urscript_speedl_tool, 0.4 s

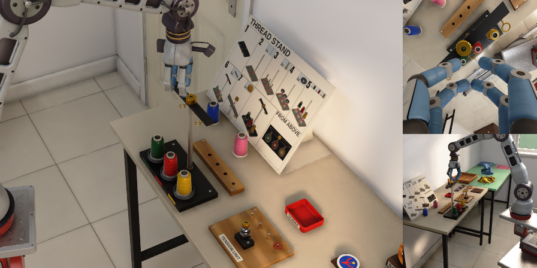R -31 1051 1364, 1 100 0, -18 1 -98, 24, tips 17 -20 145, 18 21 146, -18 8 141, -18 -8 141. Camera 1363, 2 66 75, 100 -3 0

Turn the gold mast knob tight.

speedl(in_tool([-0.111, 0.092, -0.090, 0.00, 0.00, 0.00]), a=5)
rq_move(134)
set_thumb([0.001, -0.041, 0.002])
set_index([0.000, 0.037, 0.001])
set_middle([0.000, 0.055, 0.008])
set_ring([0.000, -0.055, 0.008])
